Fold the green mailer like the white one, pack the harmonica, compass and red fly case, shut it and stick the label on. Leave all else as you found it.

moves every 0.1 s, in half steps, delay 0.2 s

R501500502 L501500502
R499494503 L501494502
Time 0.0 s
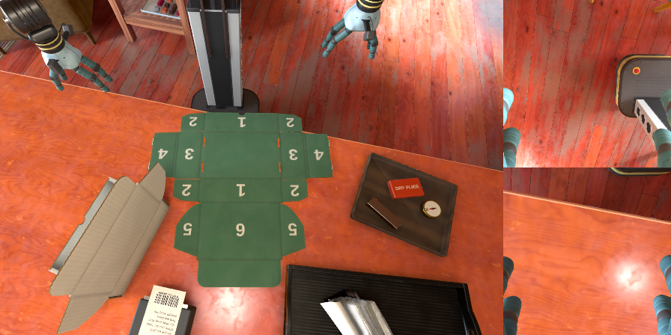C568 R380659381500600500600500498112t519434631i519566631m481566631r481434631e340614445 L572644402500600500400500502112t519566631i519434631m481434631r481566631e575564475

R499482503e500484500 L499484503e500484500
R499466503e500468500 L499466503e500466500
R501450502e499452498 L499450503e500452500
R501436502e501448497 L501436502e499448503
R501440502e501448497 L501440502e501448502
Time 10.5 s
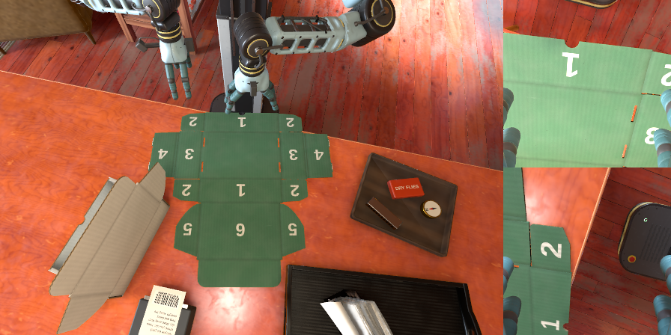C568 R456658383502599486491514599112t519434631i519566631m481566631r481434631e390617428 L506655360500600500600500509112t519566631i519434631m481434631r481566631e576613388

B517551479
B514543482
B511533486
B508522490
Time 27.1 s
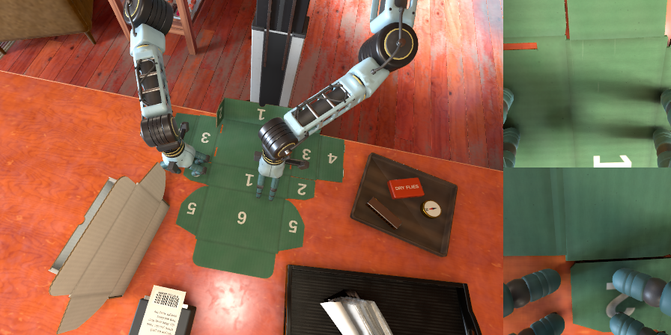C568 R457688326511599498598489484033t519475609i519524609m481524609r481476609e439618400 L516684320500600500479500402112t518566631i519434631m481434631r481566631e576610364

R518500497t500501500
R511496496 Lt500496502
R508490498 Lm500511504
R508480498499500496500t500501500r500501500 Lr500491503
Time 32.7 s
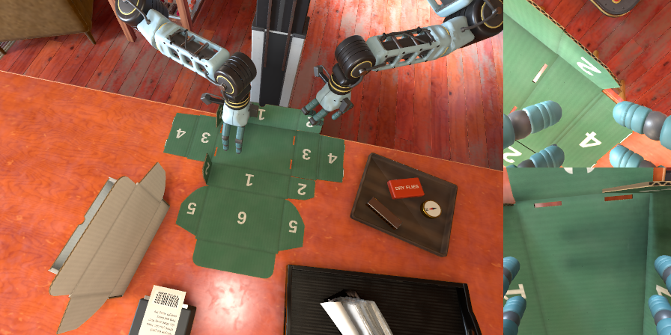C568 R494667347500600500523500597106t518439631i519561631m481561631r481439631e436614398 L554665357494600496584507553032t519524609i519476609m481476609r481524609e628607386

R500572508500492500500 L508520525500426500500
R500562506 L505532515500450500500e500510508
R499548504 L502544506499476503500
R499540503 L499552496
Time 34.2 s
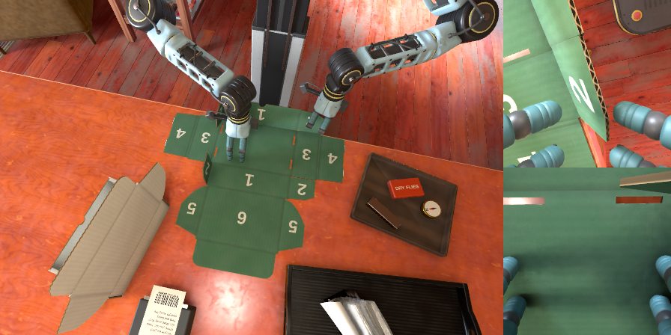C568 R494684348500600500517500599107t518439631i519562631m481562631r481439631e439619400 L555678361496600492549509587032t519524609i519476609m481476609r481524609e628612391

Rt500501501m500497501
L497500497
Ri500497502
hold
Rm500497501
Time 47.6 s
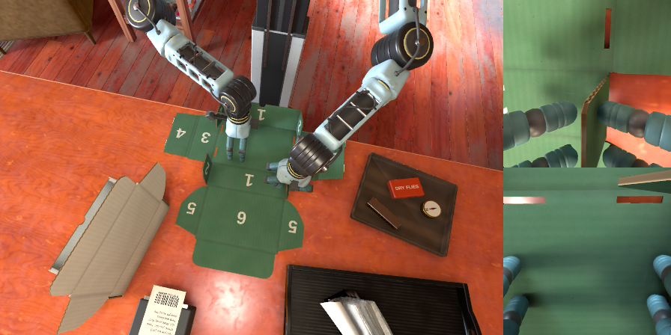C568 R494684348500600500517500599104t519440631i519560632m481560632r481441631e439619400 L527678313491599508598511483011t519513609i519486609m481486609r481519609e582609364

L506502498499500490500t500495500i500505500m500505500
L506502498497500490500t500495500i500505500m500505500
L506502498497500490500t500500499i500501500m500501500r500499500
L506502500497500490500t500498497i500503497m500503497r500496498
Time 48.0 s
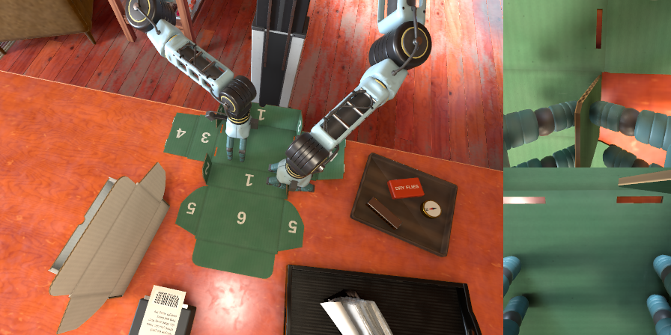C568 R494684348500600500517500599104t519440631i519561632m481560632r481441631e439619400 L528678312497600507599504483000t519508610i519492609m481492609r481519609e581608363

L506500505489500493500t500496496i500506495m500506495r500492496
L506496513480498496500t500494496i500508494m500507494r500491495
L505492524465496496500i500507495
L504490532458494494500t500494496m500506496
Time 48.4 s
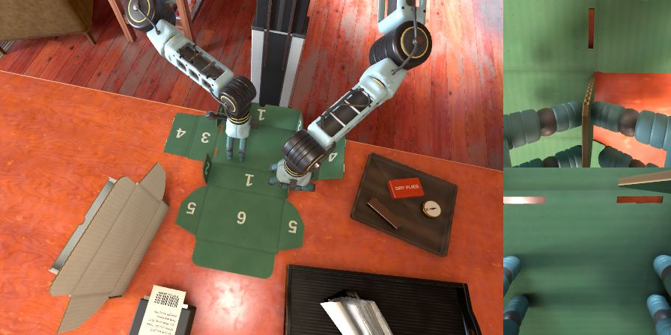C568 R494684348500600500517500599104t519440631i519561632m481560632r481441631e439619400 L529678313502600502599499483000t519508609i519494608m481494608r481513606e583608363

L501496544465488488500
R497526503500500500500 L500504548480480483500i500505496m500505497
L499514551493468483500
L497524551499462490500e485514505
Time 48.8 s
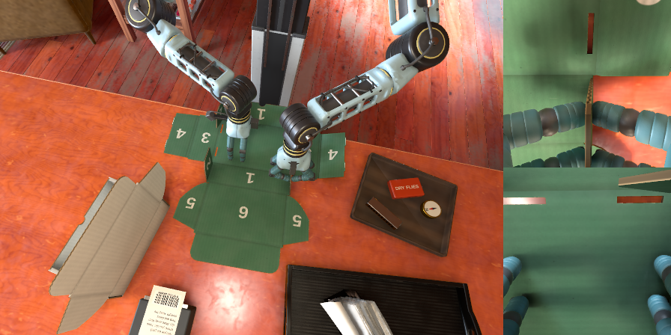C568 R494684348500600500515500599105t518441631i519562631m481561631r481441631e439619400 L530676318508598481599490490000t519508609i519494608m481495606r481510604e591609365

L498534547496460499500m500503500r500500501e499518511
L500540542486462510500
L502544535461470516500
R494520502 L503542529439476521500
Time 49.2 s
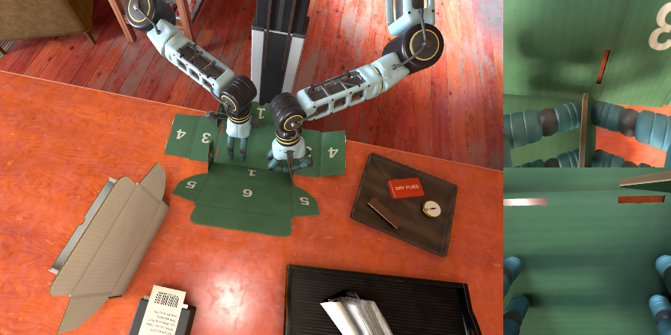C568 R495684348500600500515500599105t518441631i519562631m481562631r481441631e439619400 L530680325514597480599488511000t519507608i519494608m481495606r481510604e591612366

R495500504 L500532519446486517500i500506496r500499499
R495480504
R496476501
hold
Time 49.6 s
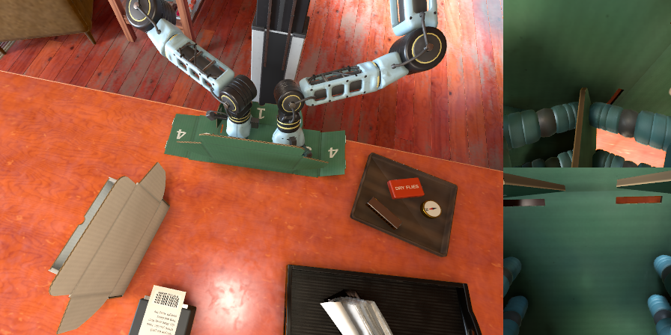C568 R494683349500600500515500599104t518440631i519560632m481560632r481440631e439619400 L530684328509589456597501523000t519507607i519493607m481495606r481510604e596616370

Rt500499500i500501499m500501499r500499500
hold
Rt500499500
hold
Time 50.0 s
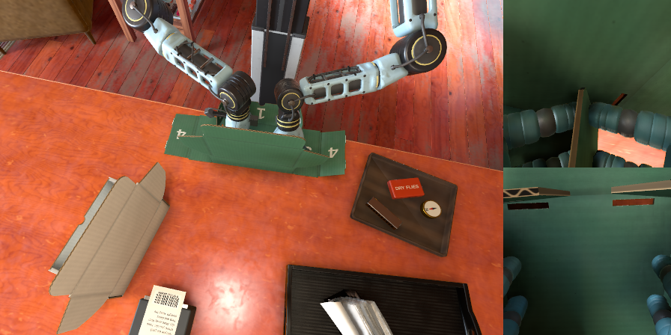C568 R494680349500600500516500599104t519439631i519560632m481561631r481439631e438618400 L530684328508588454597503523000t519507607i519493607m481496607r481510603e597617371

Ri500501500 L500500500
hold
hold
L501502502
hold
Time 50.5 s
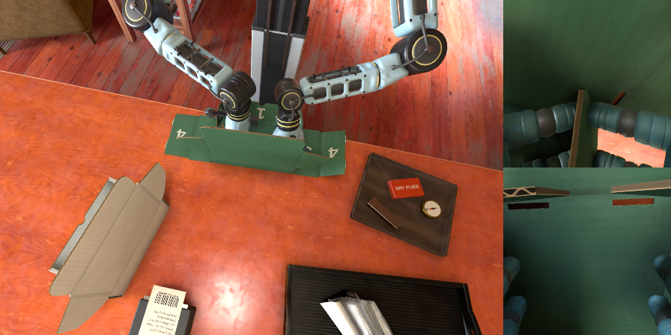C568 R494681349500600500516500599106t519439631i519561631m481561631r481439631e438618400 L530684328508588454597503523000t519507607i519493608m481495607r481511604e597616371

hold
L503508503t500496498r500498498
R499498504 L505512503
L507514502
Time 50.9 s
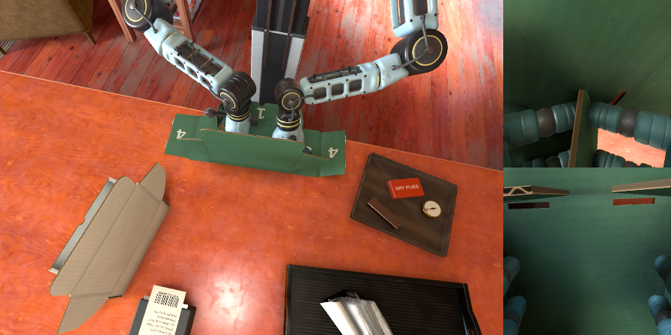C568 R494681349500600500516500599106t519439631i519561631m481561631r481439631e438618400 L530683328508588454597503523000t519507607i519493608m481495607r481511604e598616371

hold
L504510501
L504510501500498500500
Li500507495m500502500r500499500
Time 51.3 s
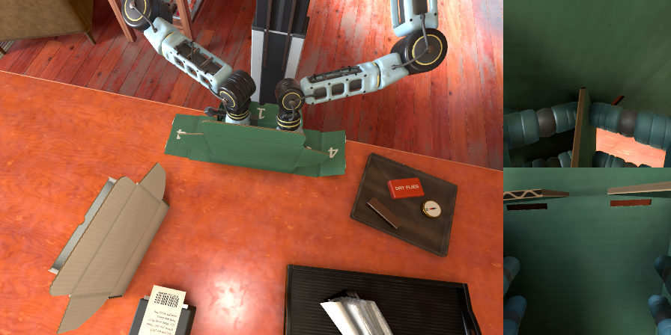C568 R494680349500600500516500599106t519439631i519561631m481561631r481439631e438618401 L530684329508588454597503523000t519507607i519493608m481495606r481510602e598617371

hold
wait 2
R501498504
hold
R501498504
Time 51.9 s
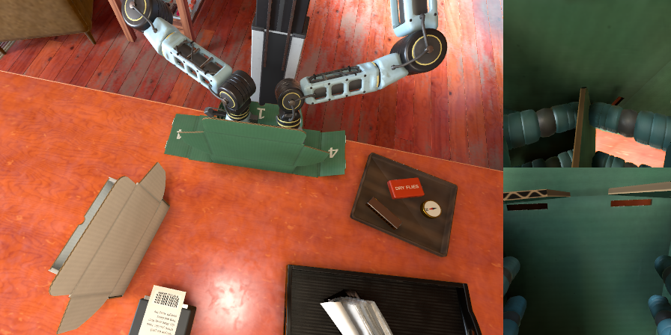C568 R494680349500600500516500599106t519439631i519561631m481561631r481439631e438618401 L530684329509588454597503523000t519507607i519493607m481495607r481510602e598617371

hold
hold
R493468504500528500500t500502500i500498500m500497500r500502500
R483436507500556500500t500512500i500488500m500487500r500511500
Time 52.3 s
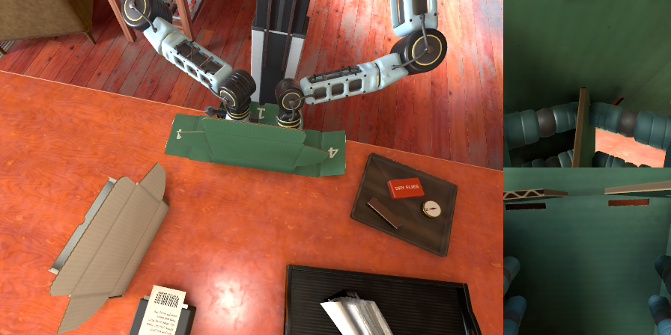C568 R494680349500600500516500599106t519439631i519561631m481561631r481439631e438618401 L530684329509588454597503523000t519507607i519493607m481495607r481510602e598617371

R476418510500576500500r500511500
R472420511500584500500t500511500i500489500m500488500r500511500
R468436510501586502500t500511494i500490497m500488492r500510497
R465452509501586502500t500511489i500489492m500487488r500511492
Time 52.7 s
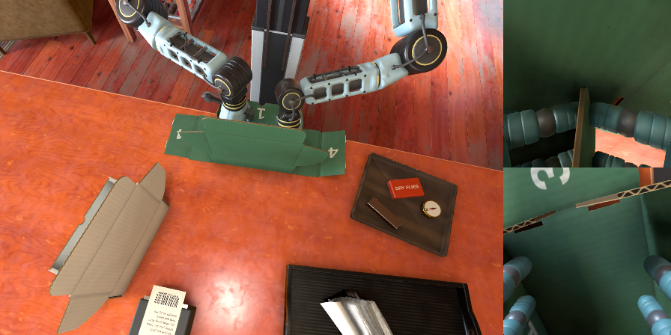C568 R491669351501600499551500586083t519451631i519550631m481549631r481449631e434617402 L530684329509588454597503523000t519507607i519493607m481495607r481510602e598617371

R462468505502586499500t500517482i500487486m500483483r500513486
R460478506502584499500t500514485i500484483m500486485r500516483
R458486507502584499500t500511489i500487486m500490489r500513486
R458488505500584500500t500509494i500490490m500491493r500510490
